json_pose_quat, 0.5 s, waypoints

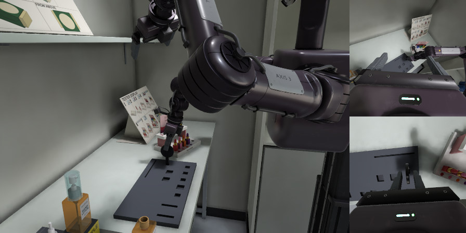R 533 -190 109, 26 0 -97, 0 -100 0, 30. L 509 68 544, 43 -65 -62, -63 -71 31, 110. Base. Camera 265 804 559, 22 -93 -29, -97 -23 0
{"right": {"position": [0.533, -0.190, 0.109], "rotation": [0.001, -0.991, -0.001, -0.131], "gripper": 0.030}, "left": {"position": [0.509, 0.068, 0.544], "rotation": [0.278, 0.862, -0.260, 0.336], "gripper": 0.110}, "base": [0.000, 0.000, 0.000]}

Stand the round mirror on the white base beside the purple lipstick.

{"right": {"position": [0.534, -0.190, 0.047]}, "left": {"position": [0.510, 0.068, 0.544], "rotation": [0.279, 0.861, -0.260, 0.336]}}
